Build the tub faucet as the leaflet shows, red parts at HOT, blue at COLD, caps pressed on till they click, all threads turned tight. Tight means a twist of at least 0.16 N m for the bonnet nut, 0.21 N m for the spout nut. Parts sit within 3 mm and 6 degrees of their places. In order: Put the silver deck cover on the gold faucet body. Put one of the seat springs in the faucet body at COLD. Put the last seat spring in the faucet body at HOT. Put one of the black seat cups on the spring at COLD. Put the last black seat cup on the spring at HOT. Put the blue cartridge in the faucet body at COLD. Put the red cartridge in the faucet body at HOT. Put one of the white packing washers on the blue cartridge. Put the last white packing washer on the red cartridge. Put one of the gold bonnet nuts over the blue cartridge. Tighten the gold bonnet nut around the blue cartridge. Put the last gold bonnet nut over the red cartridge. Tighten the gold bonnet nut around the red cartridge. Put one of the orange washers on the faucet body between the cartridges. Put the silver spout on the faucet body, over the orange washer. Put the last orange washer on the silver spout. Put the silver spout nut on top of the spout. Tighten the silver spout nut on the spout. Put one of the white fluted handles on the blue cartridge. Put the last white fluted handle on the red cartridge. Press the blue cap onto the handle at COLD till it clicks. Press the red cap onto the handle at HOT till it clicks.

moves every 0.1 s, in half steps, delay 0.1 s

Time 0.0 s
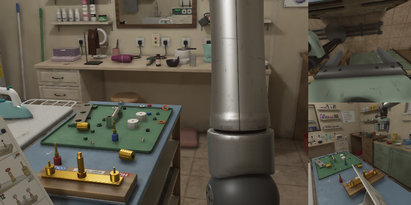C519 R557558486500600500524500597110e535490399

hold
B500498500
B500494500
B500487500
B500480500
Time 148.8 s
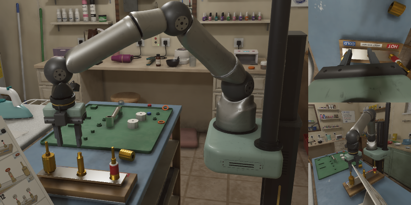C519 R436606473500600509600500495048e516516496

R541512523510466501500
R541514523508466501500
R539512524508464501500
R539514524508464501500
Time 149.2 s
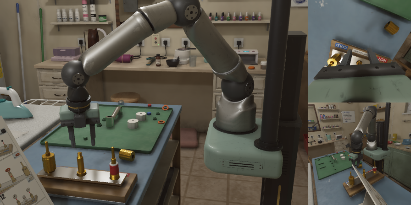C519 R445609479496599515598500522048e523510497

R539514522508466503500
R539512524509466505500
R539512524508466503500
R539512524508466503500
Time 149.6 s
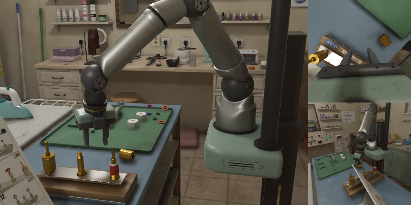C519 R454612484489597519588501547048e530504500

R537512522509466505500
R539512522507466505500
R539512522507464505500
R537512524507464507500
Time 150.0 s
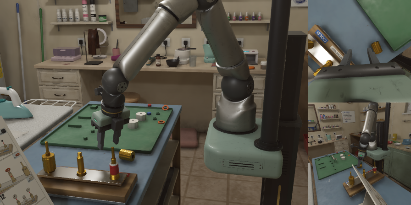C519 R462615489480596521573500569048e537499503

R537512522505466507500
R539514522505470505500
R539514522505474505500
R536512518502482504500
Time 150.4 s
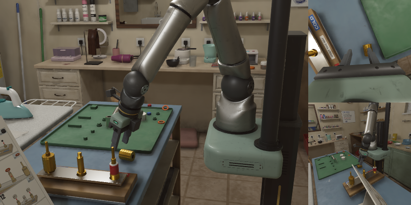C519 R470618494470594518552500585048e544495506

R532510516500490502500
R521506512500494500500
R513504507
R506502503
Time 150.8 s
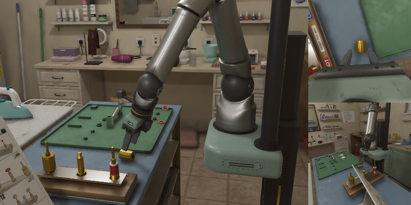C519 R477620497466593516543500590048e548493508

hold
R500500500
hold
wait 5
R498508502503500506500
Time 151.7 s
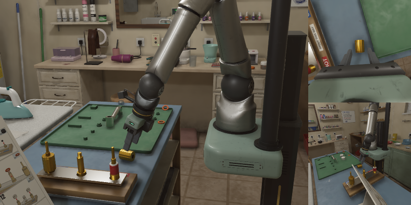C519 R478620498467593516543500590048e548493508

R496518502505502509500
R496524500508502513500
R494524503508502517500
R492522503508502517500
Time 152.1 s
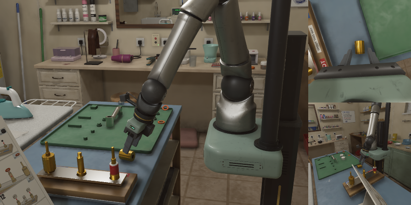C519 R477623498461590520544500590048e549495500

R490518503506502513500
R491518505
R491520507502500502500
R491518505
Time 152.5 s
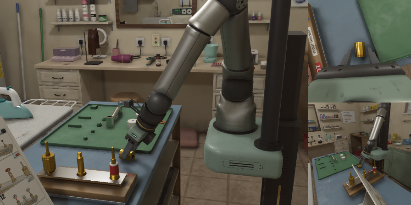C519 R475628499453585524545500589048e553502485

R494512503
R496506502
R496504500
hold
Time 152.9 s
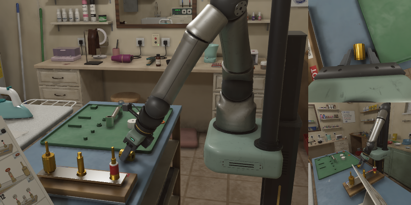C519 R474631500453585524545500589048e551506481

hold
R500500500500500500478
hold
hold
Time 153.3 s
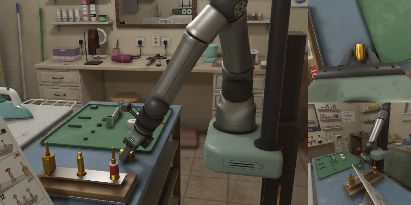C519 R474631500453585524545500589043e551506481

hold
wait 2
R500484500
R500468498
R501462490495504495500e487456576
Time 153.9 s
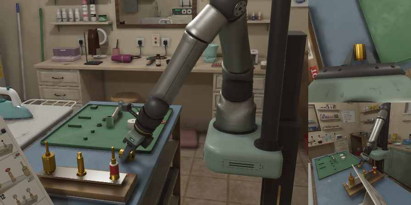C519 R474630500453585524545499589034e551505482

R498464480493506489500e471456594
R497466476490510481500
R501470472487512475500
R501474472483514474500
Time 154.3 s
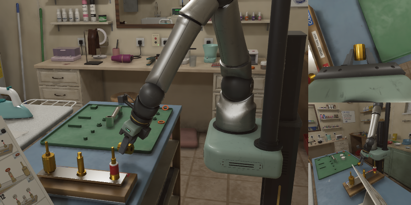C519 R473622496461589522550500587034e547496500

R503476471481514472500
R502476470481514472500
R502476470481514472500
R502478468479514472500
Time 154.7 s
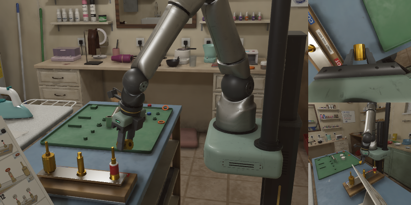C519 R474616490482598513558500581034e541494511

R500478468477514475500
R498476468477514475500
R500476468477514475500
R500476468477516477500
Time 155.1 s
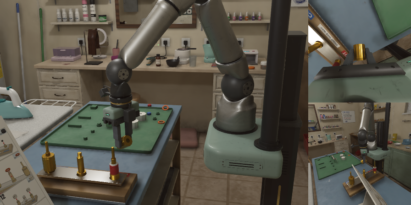C519 R474611483503600498567500575034e536495515

R500474468477516477500
R498474466475514477500
R496474466473514479500
R498472466473514479500
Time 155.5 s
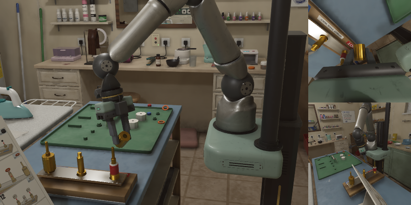C519 R474605476519596479575500567034e531497518

R498472468473514479500
R496472468473514479500
R496470466474516481500
R498470466472516483500
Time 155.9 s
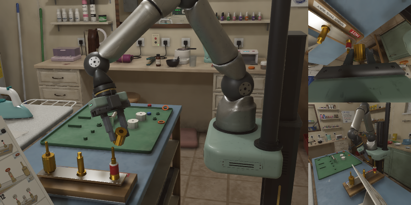C519 R474599468530586458581500558034e526499522

R496470466472514483500
R494472466472514483500
R494472464470514483500
R494474466472512487500
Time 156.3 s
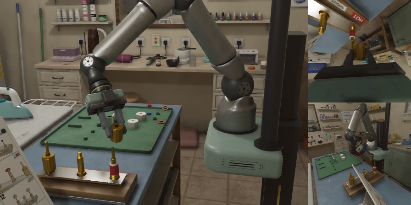C519 R473593461535570438587500549034e522501525

R492478467477512489500
R492488469483508492500
R495500474489504495500
R496508484
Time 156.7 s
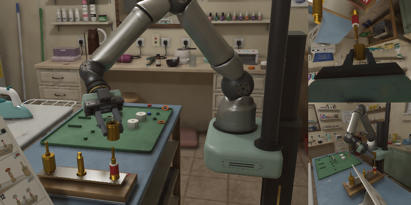C519 R471588453534555424591500541034e519503527

R499510492498502498500
R500506498
hold
hold
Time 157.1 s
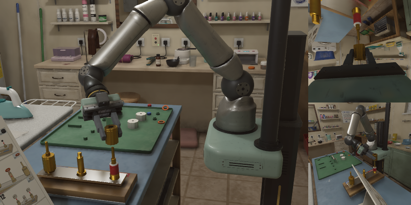C519 R471590451534553422592500540034e517505526

hold
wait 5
R500516500
R502532500
R500544500
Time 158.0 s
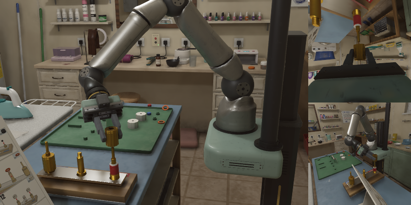C519 R471592451534553422592500540034e516505526

R500550500
R500544500
R500532500
R500520500
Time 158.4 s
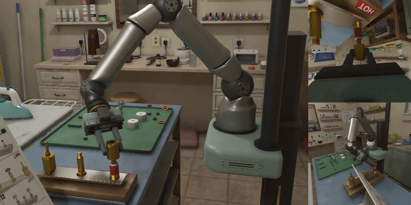C519 R471602451534553422592500540034e511509526

R500512500
R500506500
hold
hold
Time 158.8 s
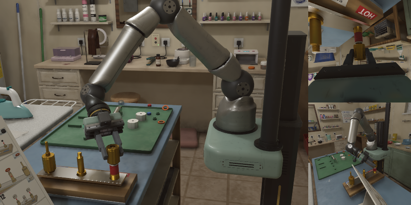C519 R471605451534553422592500540034e510511525

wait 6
R500502502
R500506502
R500510500
R500512500
R500514500
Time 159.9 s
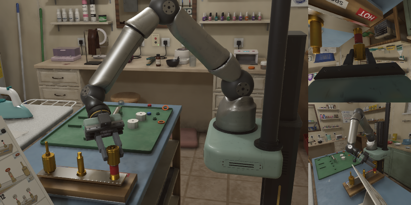C519 R471606451534553422592500540034e509512525

R500514502
R500510502
R500508502
R500508500
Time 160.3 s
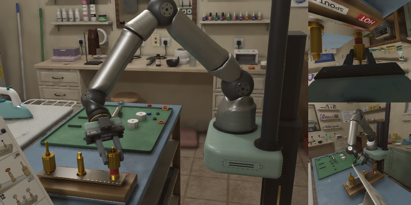C519 R471609451534553422592500540034e507513525

R500506498
R502504496
R502506496
hold
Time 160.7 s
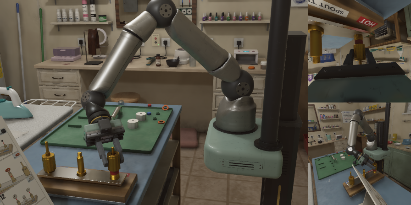C519 R471610451534553422592500540034e507514525

R500504500
R500504502
R498506504
R498506502
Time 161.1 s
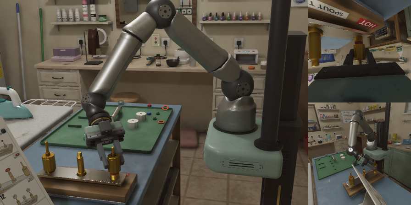C519 R471611451534553422592500540034e506515525

R500508500
R500510500
R500508502
R500506500
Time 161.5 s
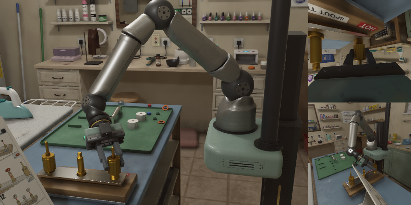C519 R471613451534553422592500540034e505516525

R500504500
hold
R500500500
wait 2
R500500500500500500516
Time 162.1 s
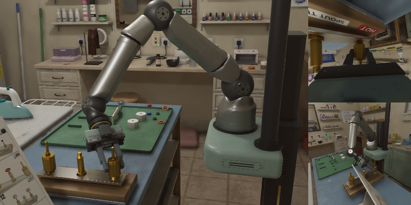C519 R471614451534553422592500540034e504516525

hold
hold
hold
R500500500502500502500
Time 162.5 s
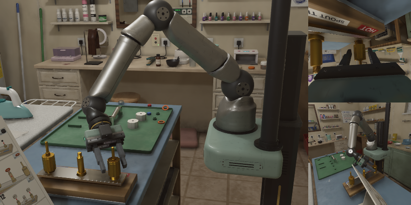C519 R471614451534553422592500540050e504516525

R500500500508500503500
R502502500515500506500
R500502500521500510500
R500502502528500513500
